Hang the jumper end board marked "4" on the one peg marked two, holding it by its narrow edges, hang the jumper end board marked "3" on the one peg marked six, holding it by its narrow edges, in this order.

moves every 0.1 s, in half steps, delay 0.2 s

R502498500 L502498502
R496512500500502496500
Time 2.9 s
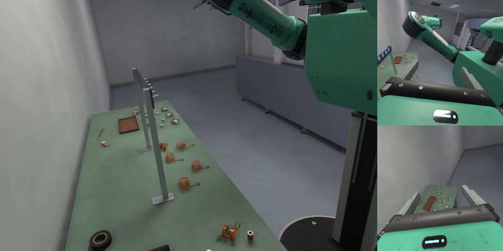C524 R521492592432529568572510568110e532484468 L569500404500511599600501499110e611569313

R486532501497504492500
R470558502497506484500 L502500500
R456582501496508478496e473568482
R448596500496508474500e472578478
R448598500496508474500e474582476
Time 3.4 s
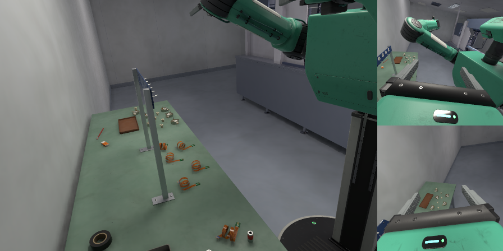C524 R516501592437536569575504566106e529490466 L569500404500511599600501499110e611569313

R452594499498508476500e479584479
R452594499500508476500e482586477
R452594497502508478500e487588479
R452594495504508478496e493584480
R452594495504508478500e497582480
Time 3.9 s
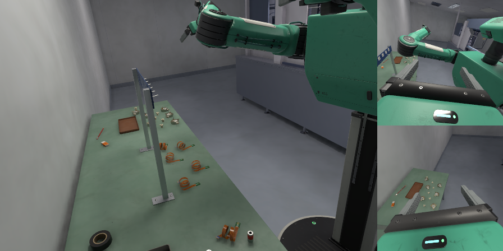C524 R501528592454550573579487559106e522512461 L569500404500511599600501499110e611569313

R451592493507508479495e501578482
R451592493509506479500e501582484
R451592491510504477500e505584488
R453592491514504477500e509588489
R451592489519502479497
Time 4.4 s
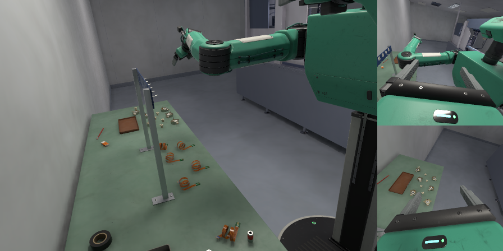C524 R487555590470553579578466552101e521534457 L569500404500511599600501499110e611568313

R453588487521498479500
R455586485525496478500
R459580483529494480500
R465572480531490482497
R471558480531488484500
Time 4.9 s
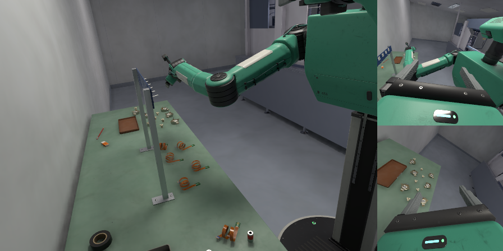C524 R473580587480541589568441543098e525561456 L569500404500511599600501499110e611569313

R477548480531486486500
R481538479531482488500
R482532477531480488497
R484524477531480490500
R486520475531480490500
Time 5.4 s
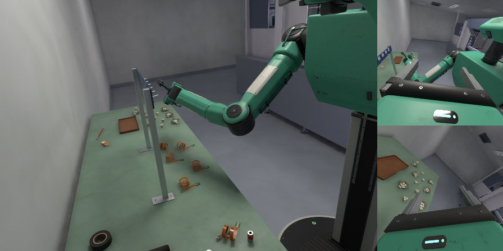C524 R466595581472517595554421530092e539591458 L569500404500511599600501499110e611569313

R486516475531478490500
R488512473529478488500
R492508472529478488500
R492506470529476490496
R492504472527476490500
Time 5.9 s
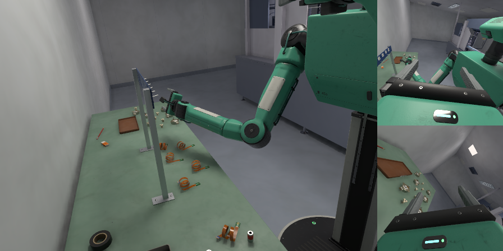C524 R462600573455494589540409514092e556612466 L569500404500511599600501499110e611569313

R494502470527476488500
R496500470527474488500
R496500470525474488497
R496500470525474488500
R498498470523474488500
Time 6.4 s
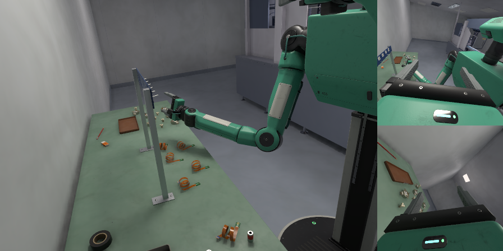C524 R460601565434479572528404498085e573625477 L569500404500511599600501499110e611569313

R500498470523472486500
R500496470523472486500
R502498470523472486500
R504498470521472487496
R506498470521472485500
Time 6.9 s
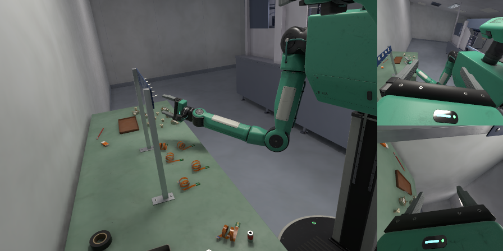C524 R459601557416475548519403482085e586632489 L569500404500511599600501499110e611569313

R506496470521472485497
R508496467521472485500
R510496467521472485500
R510496465521470483500
R509498463519470483500
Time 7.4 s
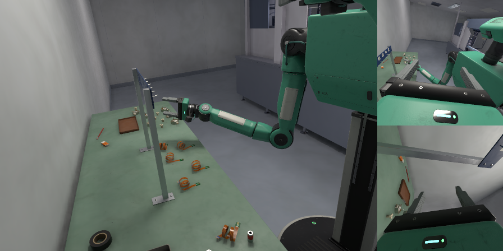C524 R460601548404482520511406467079e594635500 L569500404500511599600501499110e611569313

R511498461519472483500
R513498459521472485496
R513500457521472485500
R515500455521472483500
R517500453521474483500
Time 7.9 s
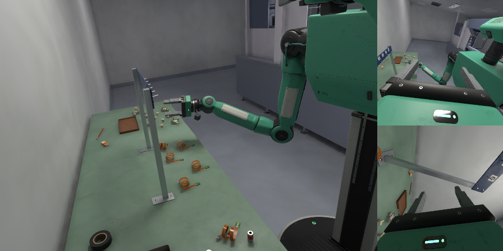C524 R463601537400497491507413452075e600635514 L569500404500511599600501499110e611569314

R519498449521472483497
R518498445521472485500
R520500442521472485500e491486541
R522500436523472484500
R521500432523472486500
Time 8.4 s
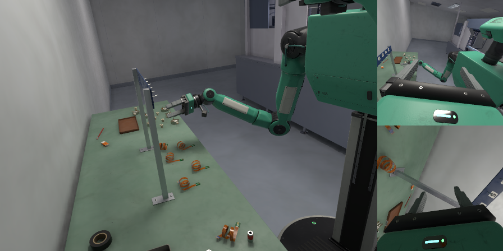C524 R467602523407517467508423437072e601632528 L569500404500511599600501499110e611569314

R525502428523472488500
R527504424523472488496
R528504416523472488500
R530502412523472490496 L504498500
R534504407524470492500
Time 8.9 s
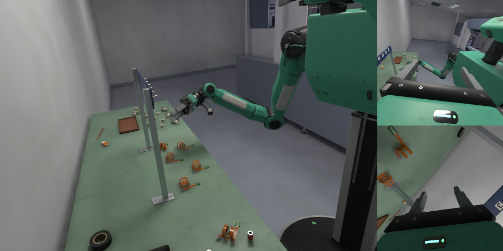C524 R473603503421537451518437425068e597628538 L569500404500511599600501499110e611569314

R535506401524468494500e460492505
R537508397522470496500
R537510395522470498497
R539514395522470500500
R541514397522472500500
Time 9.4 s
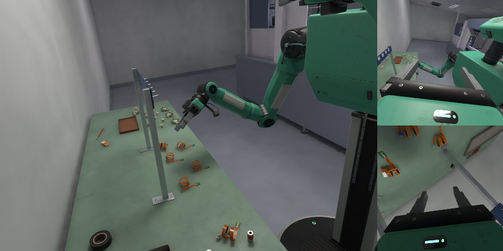C524 R482605476439553441536453420064e588626541 L569500404500511599600501499110e611569313

R541516397522474500500
R541520399520474503497e459500459
R543524401520472503500e463502452
R545526401522474502500
R545528403522476504500
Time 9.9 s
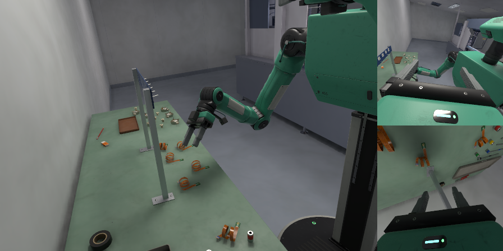C524 R492610448453565440557470424061e577625535 L569500404500511599600501499110e611569313

R546532407522474504497
R546534411524474502500
R548538410524476502500
R550540410526476504500
R550542412528478504497
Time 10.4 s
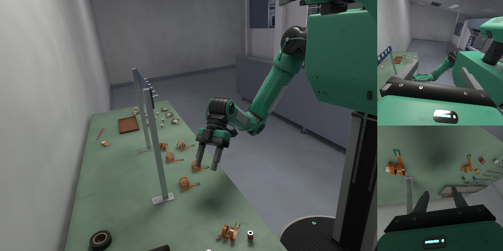C524 R504619421465576446575489435058e567625521 L569500404500511599600501499110e611569313

R550544414528478502500
R551544418528478502500
R543538433526480502500
R534530448520486503500
R520518471512492501500
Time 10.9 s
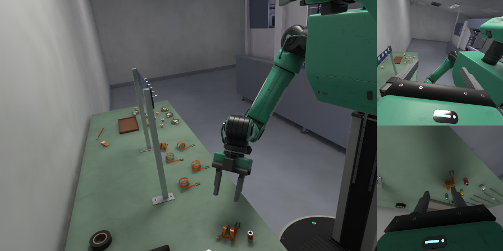C524 R517632397472588461587507452055e561623501 L569500404500511599600501499110e611569313

R509506491
hold
hold
hold
hold
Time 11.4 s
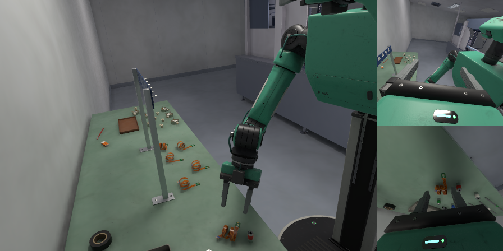C524 R521636392473591467590511457055e559621493 L569500404500511599600501499110e611569313

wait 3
R506504500510500493490
R508512497517498487477
R508522493523498480500
R506532496527500478500
R506538498529500478497
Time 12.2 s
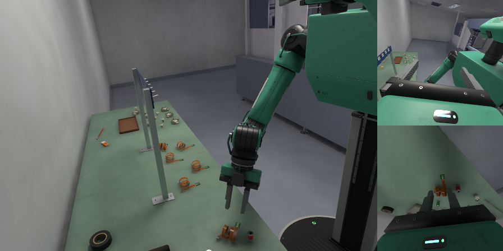C524 R522637391478594473591509458032e558620489 L569500404500511599600501499110e611569313

R506542500527500480500
R504538502521500483500
R502528502515500487500
R500514502508500493500
hold
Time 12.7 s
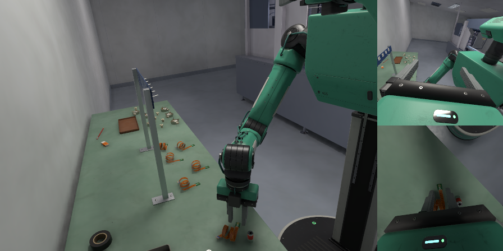C524 R523648390497600496592501460029e556616477 L569500404500511599600501499110e611569313

hold
R502498504500500500497
R502506506
R502514506500500500497
R502516504
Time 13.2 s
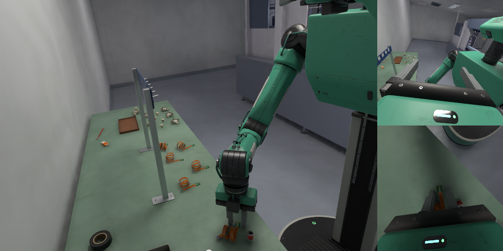C524 R523650390500600500592500460026e556615476 L570500404500511599600501499110e611569313

R502514504
hold
R502510504
R502508504
R502506504
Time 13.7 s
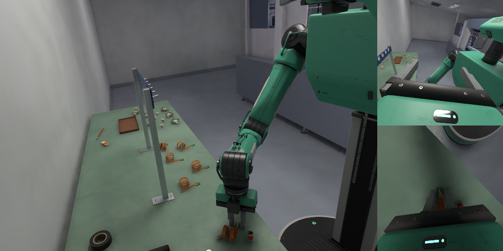C524 R523651391500600499592500460023e556615476 L570500404500511599600501499110e611569313

R502504504
hold
hold
R502504504500500500477
hold
hold
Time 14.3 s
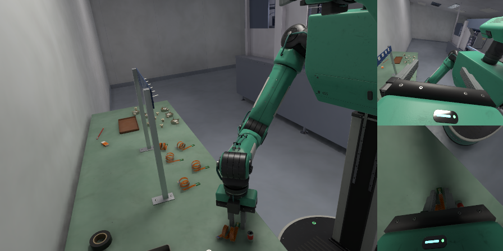C524 R523651391500600500592500460023e556616476 L569500404500511599600501499110e611569313

R500502502
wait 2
R500494502497490512500
R500490502494478524500
R502480502492474529500
R502474504494474526500
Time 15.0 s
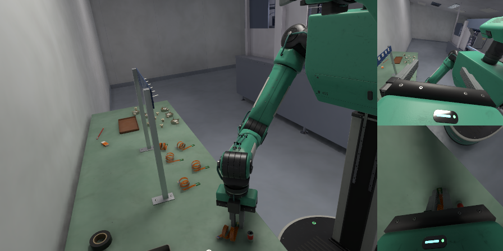C524 R523651391497600499593502463013e556616478 L569500404500511599600501499110e611569313

R500466504496474526500
R498460502496474524500
R498452504498474524500
R498444506498474524500
R496434506498474524500
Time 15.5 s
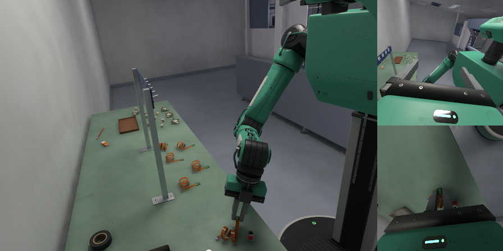C524 R523644391473596490596526486013e552616486 L570500404500511599600501499110e611569313

R496428506500474524500
R497426508500474524500
R497424510500474522500
R495424510500474522500
R495422510502474522500
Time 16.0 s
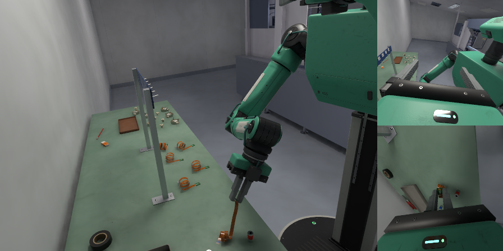C524 R522626392455587479588547509013e544611491 L569500404500511599600501499110e611569313

R495422510502476522500
R495422510502476522500
R495422510504476522500
R495422510503476520500
R495424510503476520500
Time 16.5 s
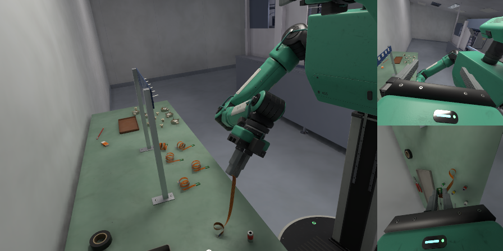C524 R520605395444576468571564529013e535602496 L569500404500511599600501499110e611569313

R493422511505478520500
R495424510505480520500
R493424513507480520500
R493428517509480519500
R491432519509482519500
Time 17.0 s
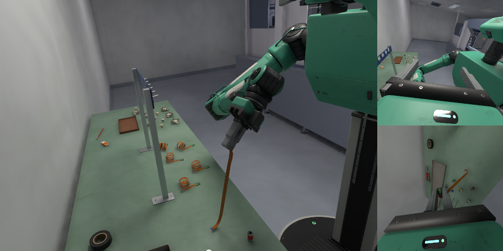C524 R518584398438567458550574545013e526590499 L569500404500511599600501499110e611569313

R486440525511484517500
R482446533513486517500
R479454542513490517500
R475460548515492517500
R472468554519492517500
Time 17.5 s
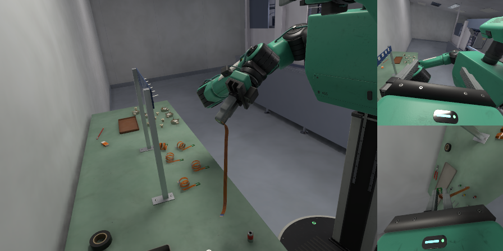C524 R515567403434560454528575560013e519577504 L569500404500511599600501499110e611569313

R470476558519494517500
R466484564521496517500
R463490571521496517500
R461494575521498517500
R461496579523498516500
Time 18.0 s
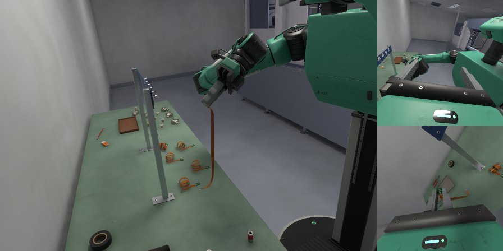C524 R506560418428556460511567573013e516567519 L569500404500511599600501499110e611569313

R459498577523498518500
R461500575521498519500
R461500573521498519500
R461498569521498519500
R460498565521498521500
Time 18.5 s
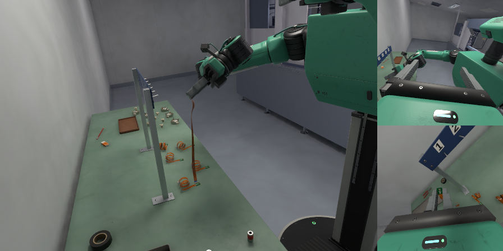C524 R495559439420551469499551586013e521560543 L569500404500511599600501499110e611569313

R460498559522496523500
R461498549520494523500
R465498543518494523500
R468498536520494525500
R474498528520494525500
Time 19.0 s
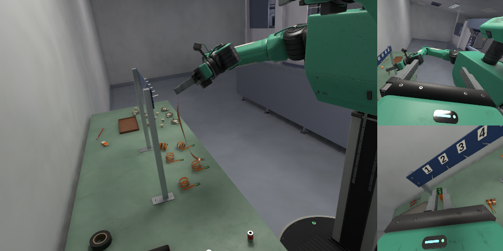C524 R483559456412540475488531594013e530554561 L569500404500511599600501499110e611569313

R477498520518492525500
R481498513518490525500
R485498509518490525500
R488498503516490525500
R494498500511494517500
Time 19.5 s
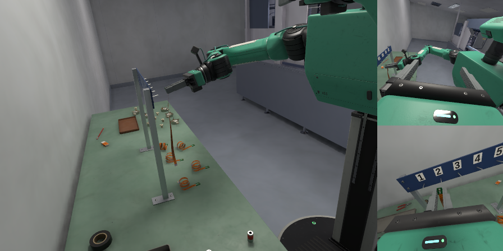C524 R475559463406523475476510597013e536553570 L569500404500511599600501499110e611569313

hold
hold
hold
hold
R504496498
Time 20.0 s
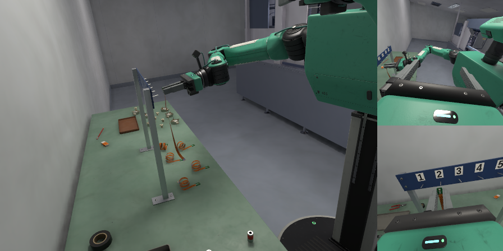C524 R473560464405514472471499596013e538553572 L569500404500511599600501499110e611569313

R504494498
hold
hold
R504498500
hold
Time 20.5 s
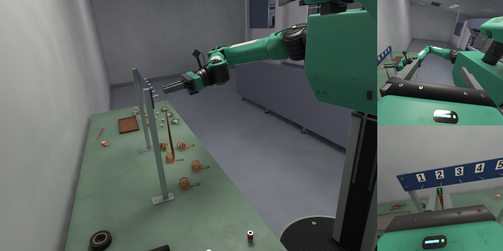C524 R473559463405514472472499596013e538553571 L569500404500511599600501499110e611569313

hold
hold
hold
hold
hold
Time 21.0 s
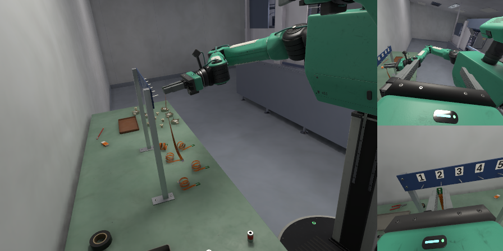C524 R473559463405514472471499596013e538553571 L569500404500511599600501499110e611569313

hold
hold
hold
hold
hold
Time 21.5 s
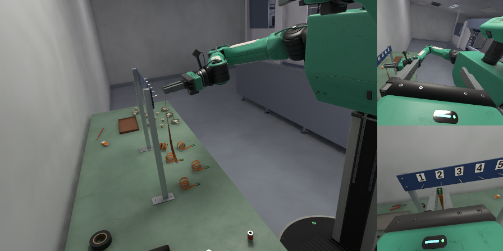C524 R473559463405514472472499596013e538553571 L569500404500511599600501499110e611569313

hold
hold
hold
hold
hold
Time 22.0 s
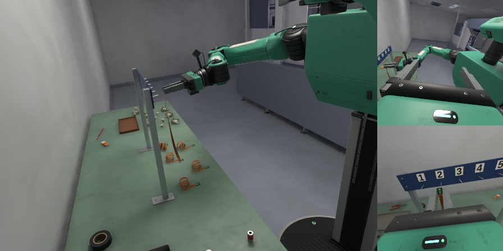C524 R473559463405514472472499596013e538553571 L569500404500511599600501499110e611569313

R500498498
R488500499498500498500
R476502498498500496500
R474504498
R482502497500500498500
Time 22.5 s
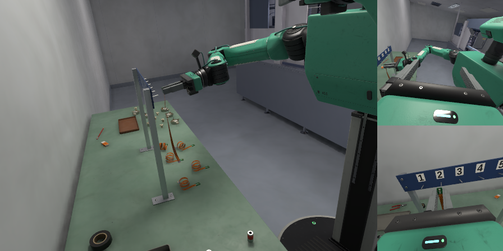C524 R472559463405514472471500596013e538553571 L569500404500511599600501499110e611569313

R492500499
hold
hold
hold
hold
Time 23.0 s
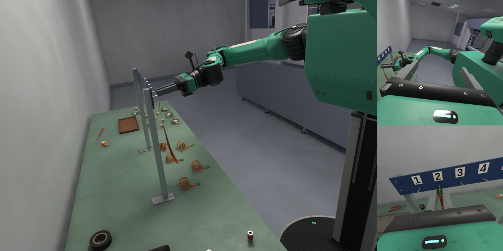C524 R467560463405516472472501596013e537553570 L569500404500511599600501499110e611569313

hold
hold
hold
hold
hold
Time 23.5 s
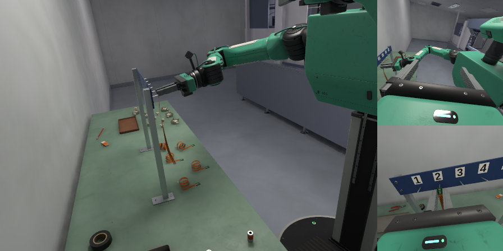C524 R467560463405516472472501596013e537553570 L569500404500511599600501499110e611569313

hold
hold
R502498500
R500498498
R498498498
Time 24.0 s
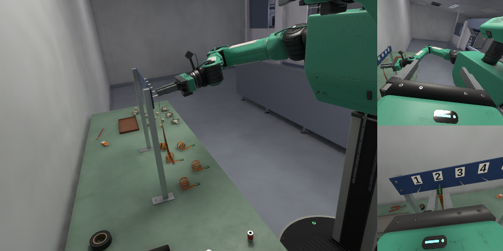C524 R467560463405516472472501596013e537553570 L569500404500511599600501499110e611569313

R496498498
R496498498
R496498496
R494498496
R494500496
